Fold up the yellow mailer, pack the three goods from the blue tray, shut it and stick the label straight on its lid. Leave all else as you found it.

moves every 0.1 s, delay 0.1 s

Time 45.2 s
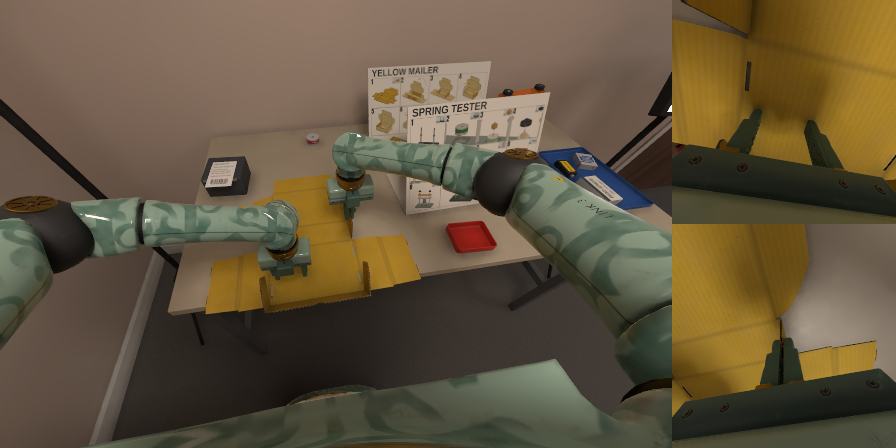C553 R508635358500600507599499516002e566563314 L472648317499600500599501516057e412563290 E491553

R506494483523499504500
R506497476516499503500 L499509500
R505502470508499502500
R503508465
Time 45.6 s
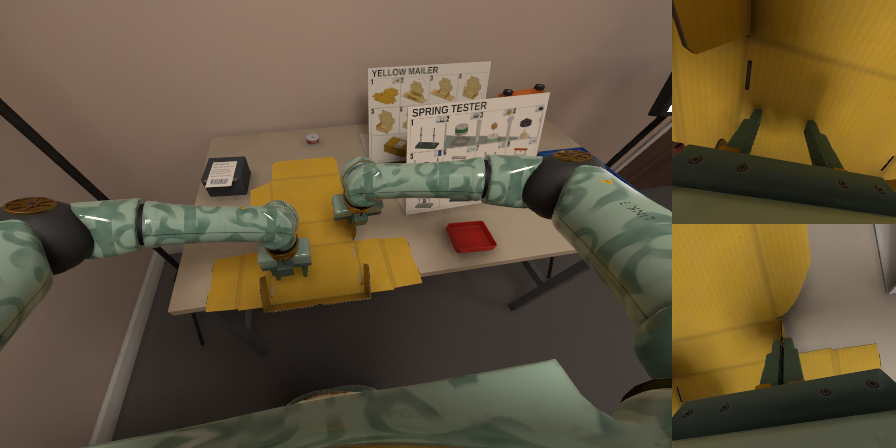C553 R510632351495593535599500516003e579562313 L472648317500600500599500515057e411563290 E491553

R504517464496498499505
R504525467
R503530475
R502530482
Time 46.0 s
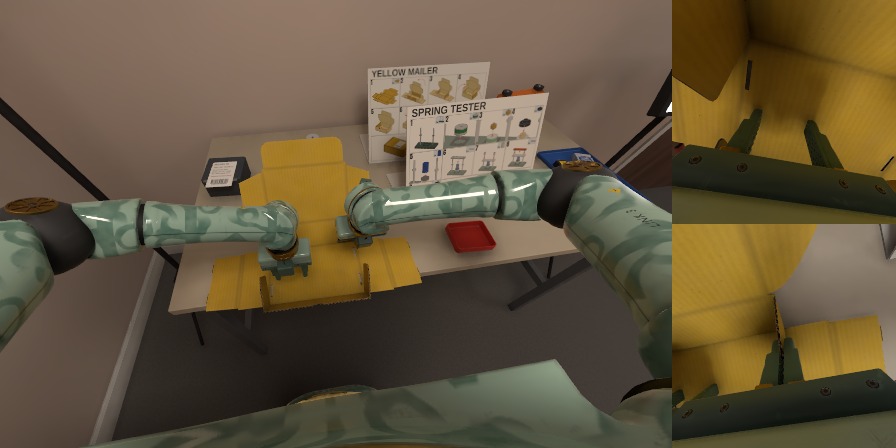C553 R511636339495593535599499516003e583565311 L472648318500600500599500515057e412563291 E491553

R501523490497499500505
hold
hold
hold
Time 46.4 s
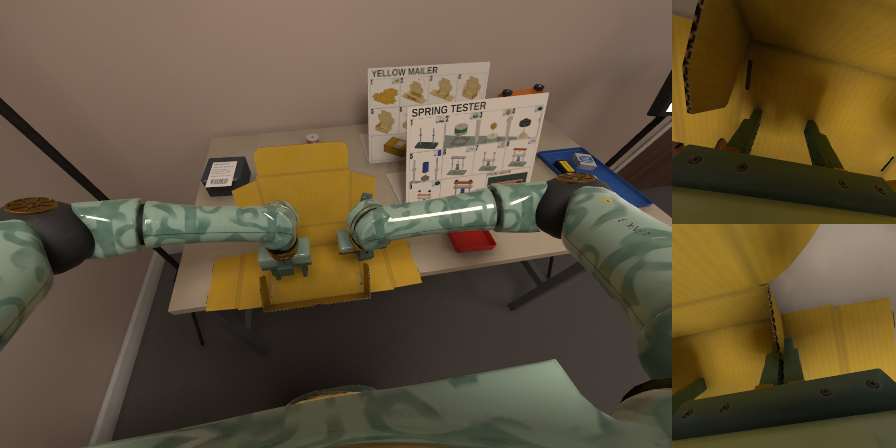C553 R512641335494594534599500516003e584569309 L472648318500600500599500515057e412563291 E491553

R500510501503499500504
R500514500508498500500
R500515499509498500500
R500514499507499500500 L498505501501499503493
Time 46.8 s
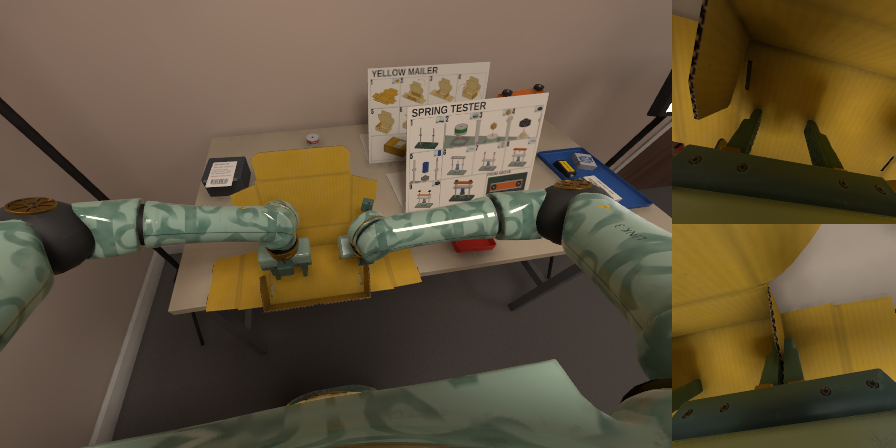C553 R512643335492589545599500516003e585572307 L472648318500600500599500516057e412563291 E491553

R500512500503499500500 L499487500505500503500
L500464499510501503500
L502448498514501502493
L499450497516501502500
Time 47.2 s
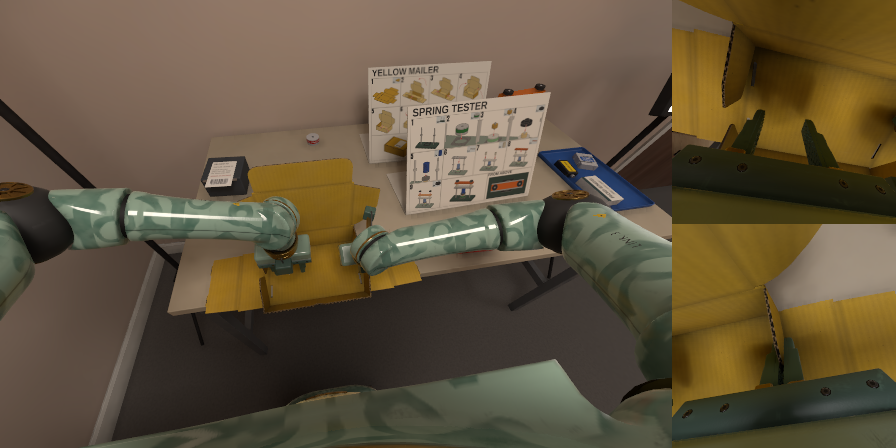C553 R512645334491587549599501517003e586574305 L472637317497599511599501515043e410558291 E491553

L487464499522501504493
L475479500528501505505
R500505499 L468492500530500504500
L468500500529500504500
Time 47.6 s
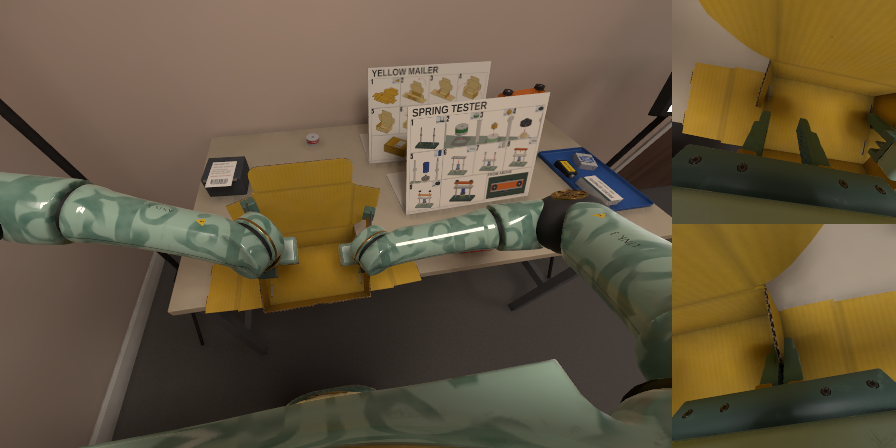C553 R512645334491587549599501517002e586574305 L465624316493589545599501514047e403548289 E491553

L480501499518500502500
L493500500507500501500
hold
L500501500
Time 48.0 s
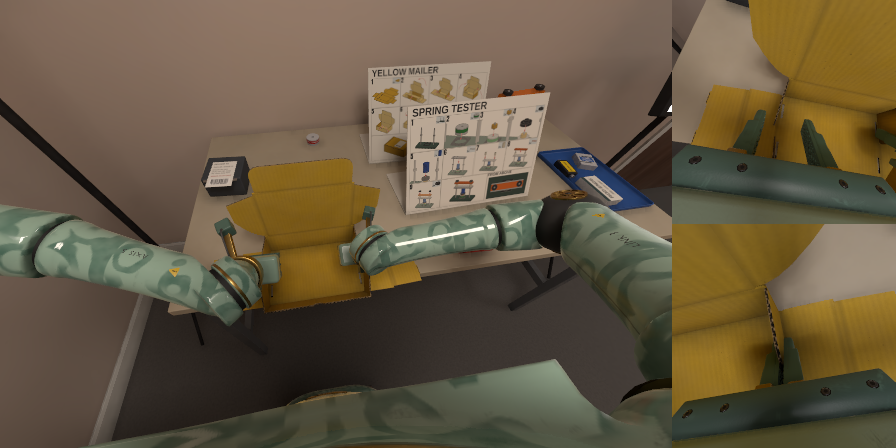C553 R512645334491587549599501517002e586574305 L458624316491576564599500514048e396553285 E491553

hold
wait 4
L501501500
hold
hold
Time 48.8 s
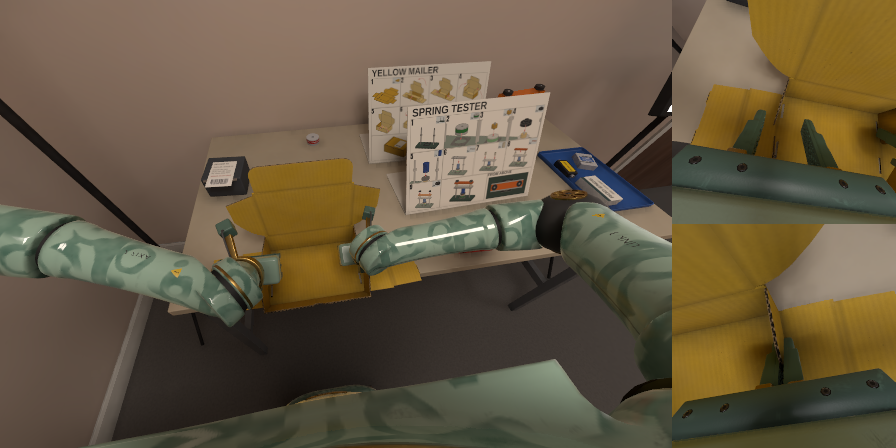C553 R512645334491587549599501517002e586574305 L458624316490576564599501514048e397553285 E491553

hold
L501509494500499500500e500513497
L502520488500498500500e500530492
L501532491500498500500e500540487
L499540499e502534488
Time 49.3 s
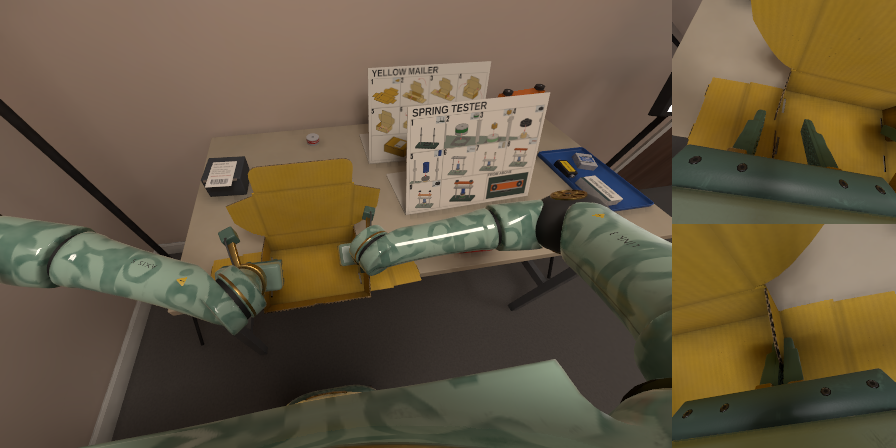C553 R512645334491587549599501517002e586574305 L459628313489576564599501515048e397560283 E491553

L497533509
L497518517
L497511519
L497510516
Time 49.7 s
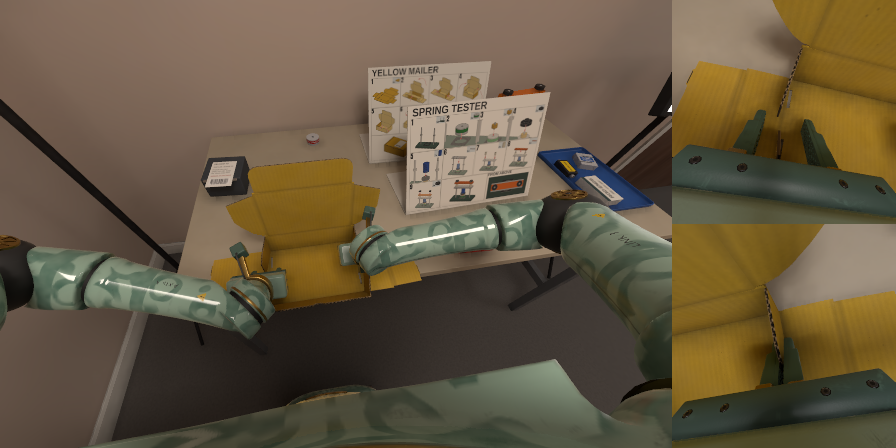C553 R512645334491587549599501517002e586574305 L458641317489576564599501517048e398568281 E491553

L497512515
L497514513
L496514511
hold
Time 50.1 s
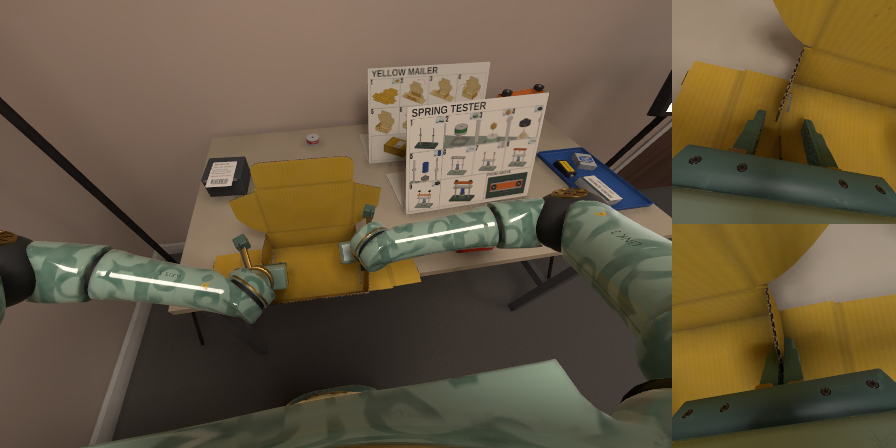C553 R512645335492588547599500517003e585573307 L457643321490578562599501515048e398567282 E491553

hold
hold
hold
hold
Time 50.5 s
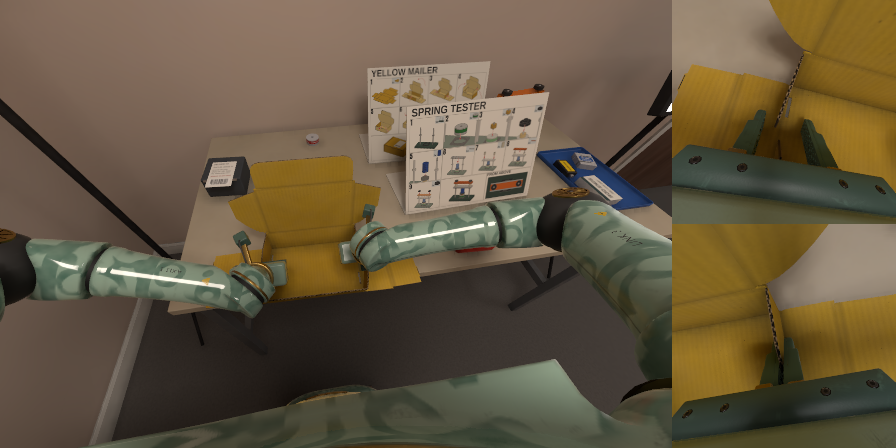C553 R512645334492588547599500517003e585573306 L457643323490578561599501516048e398567282 E491553

hold
R499505500499499499490 L499508498
L499507498504500501460
L501507498504500501460e505507500
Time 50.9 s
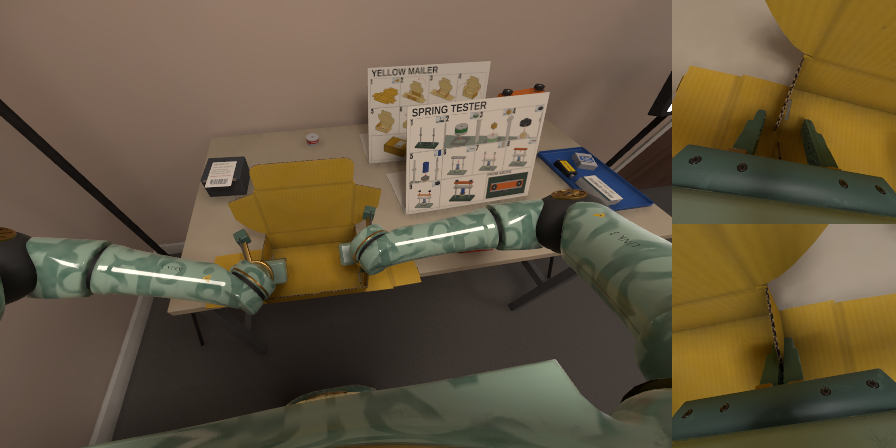C553 R512645334492587548599500516003e585574306 L457643323490579561599501516048e398566282 E491553

L503507499504500501470e507507501
L502507499
hold
hold
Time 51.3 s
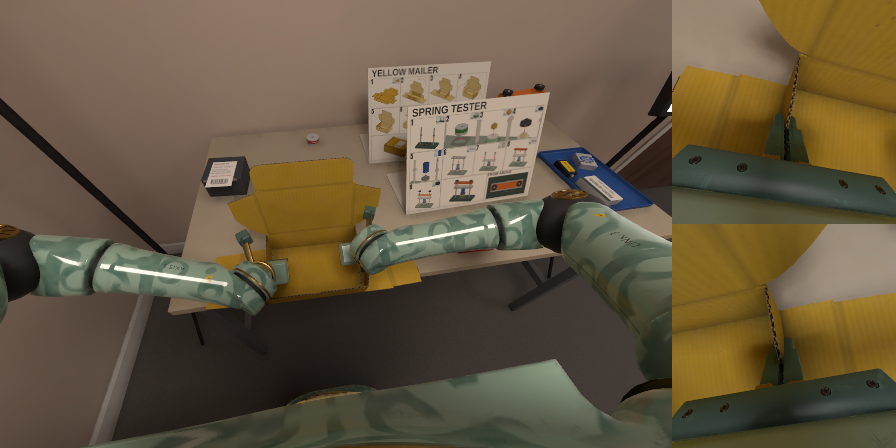C553 R512645335492587548599501516002e586574306 L458643323490579560599500515003e399566283 E491553

R499505499499499498518
hold
R499504500499499499500 L499507500504499502500
hold
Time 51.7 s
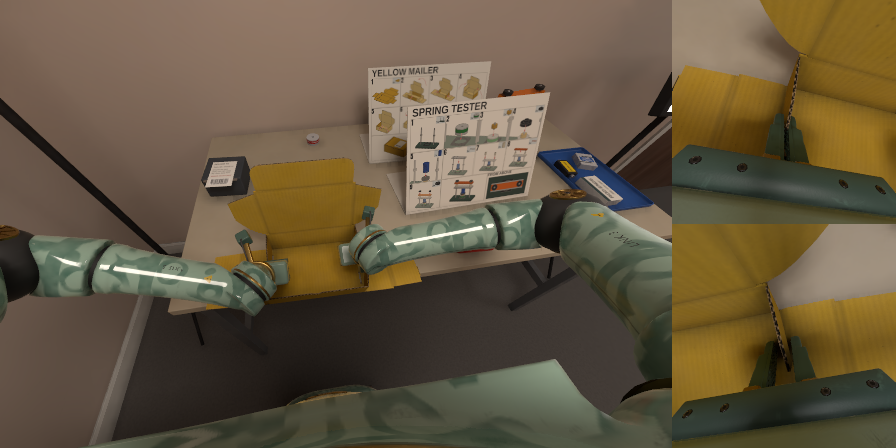C553 R512645334492588548599499517020e585574306 L458643323491579561599500515003e399566283 E491553

R499499499
R500477492e504488505 L500507496504497502500
R503452484500500501500e511476507 L500507493504496502500
R511445476496499503500 L500507494503496502500
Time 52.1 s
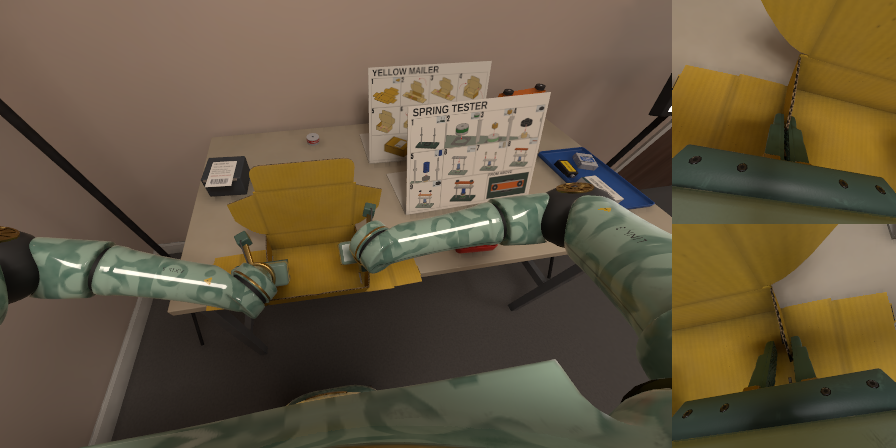C553 R513635330492588547598500517020e588568307 L458643321489578562598499518003e400567282 E491553

R520451473492497506500
R537470477486496511500 L499508498
R551490483480495515500
R558502488478494517500
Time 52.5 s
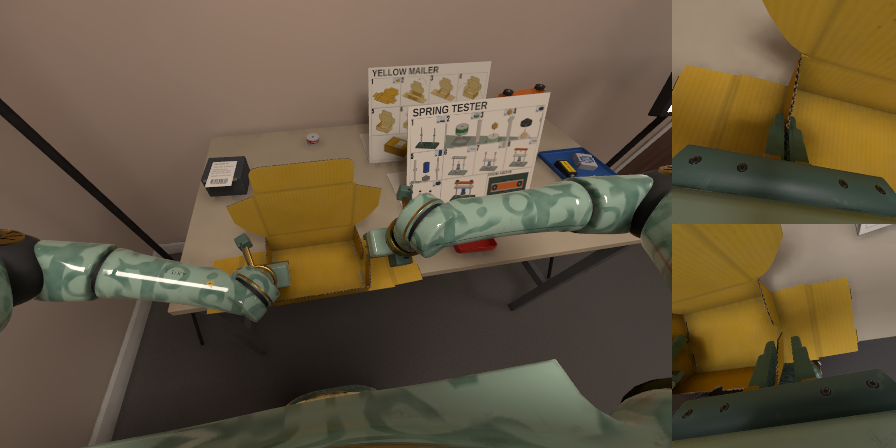C553 R525621321479592532597515521020e604560302 L458643321489578562598499519003e400568282 E491553

R558509492479494518492
R553521497482496517500
R547534499485498515488
R542544500486499513500
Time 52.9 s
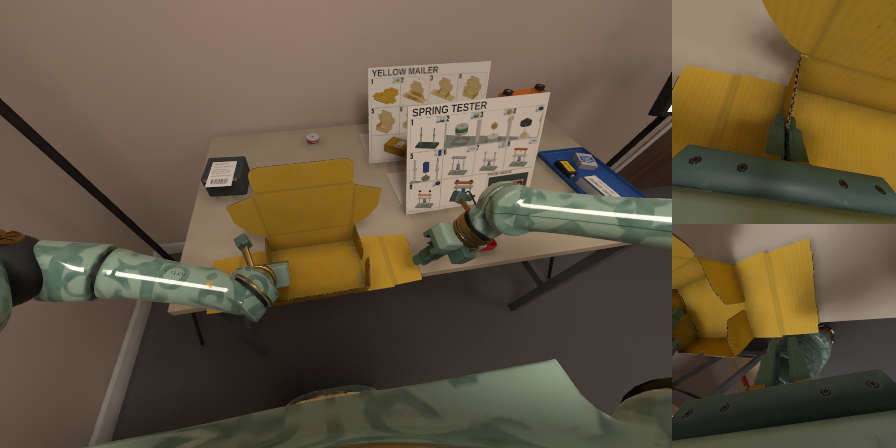C553 R549628318455589502588544520000e627552278 L458643321489578562598499519003e399568282 E491553

R536544500488500511500
R522528500494500507500
R507509500
hold
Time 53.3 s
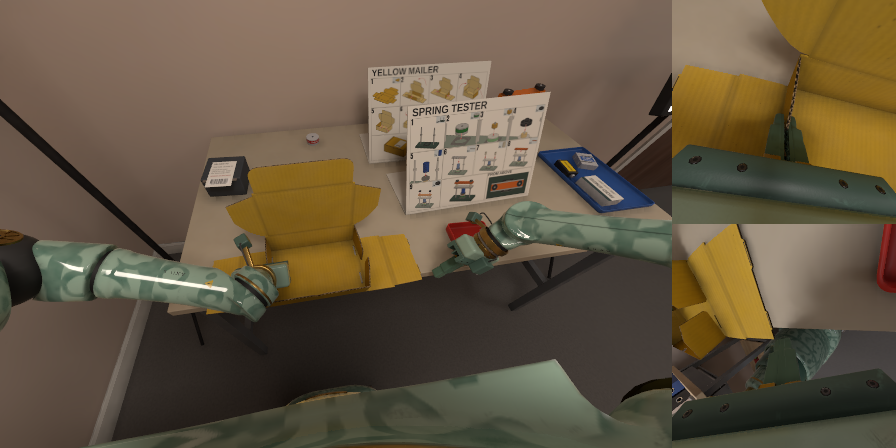C553 R561643318443582490581558513000e627557275 L458643321489578562598499519003e399568282 E491553

R499500500
R499502500
R494509499
R488518498499499500500
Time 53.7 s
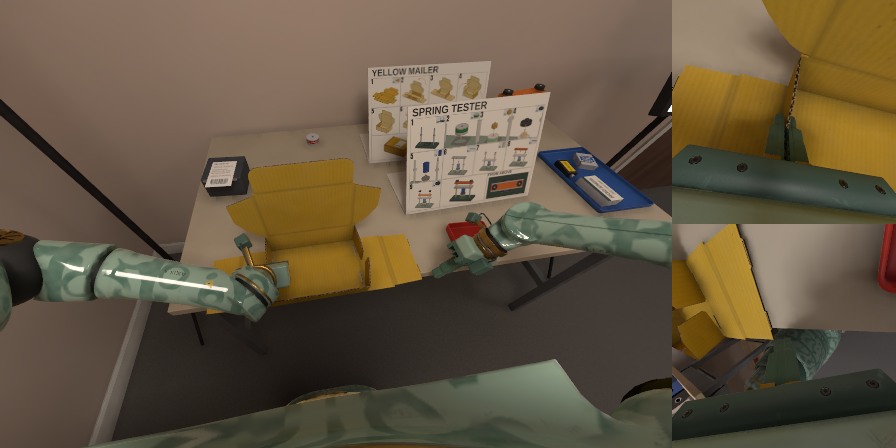C553 R560645318443582491581557513000e627558276 L458643321489578562598499519003e400568282 E491553

R485522498
R485519498
R488503498
R490486498
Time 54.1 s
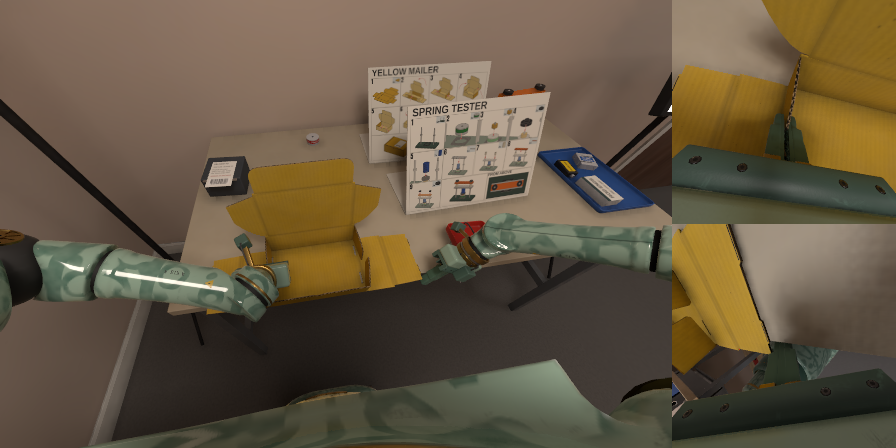C553 R555652317443582489581558514000e623562279 L458643321489578562598499519003e400568282 E491553

R489472499
R483466498500500501520e504484501
R476469497499500505500
R475476497498500510540
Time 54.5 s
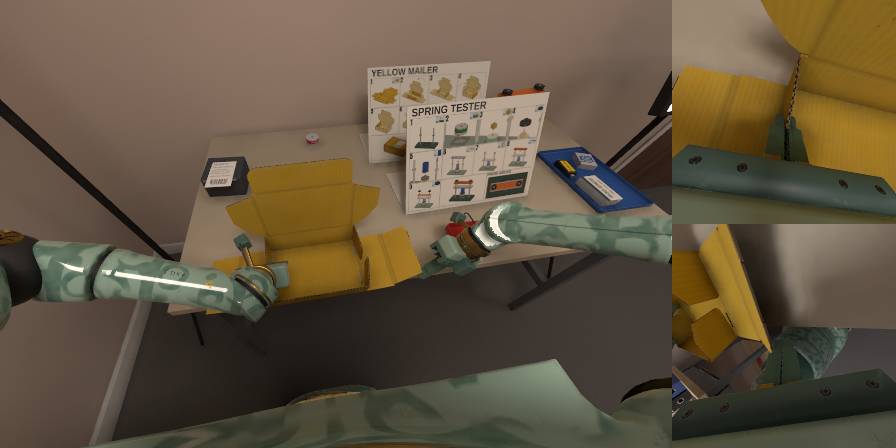C553 R550640317443582490580558514015e625558279 L458643321489578562598499519003e399568282 E491553

R475487496498500513532
R473499496498500513515
R477510496498500510500
R482517497499500508500
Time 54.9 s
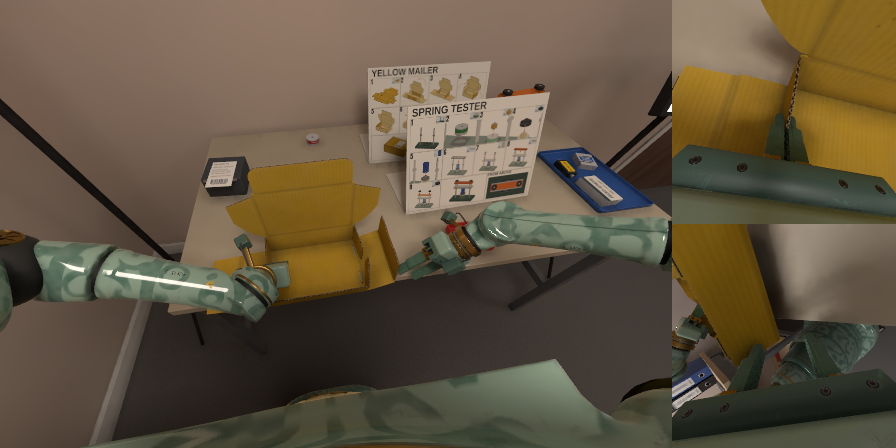C553 R539636315430570488569571512054e624559280 L458643321489578562598499519003e400568282 E491553

R486520497499500506500
R486518497499500505500
R483510497499500505500
R482500497499499504500
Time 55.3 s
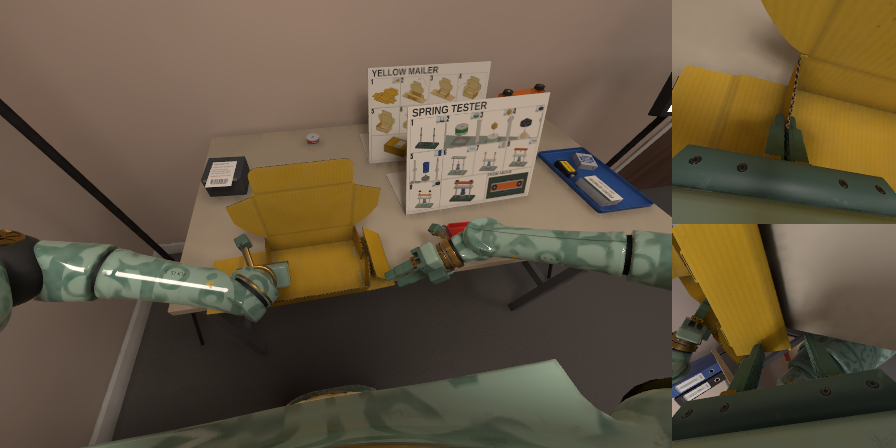C553 R533643314423563487562578510054e620567281 L458643321489578562598499519003e400568282 E491553

R486487498
R489478501500500500503
R486475506501500495503
R480476510502500491500e492480522
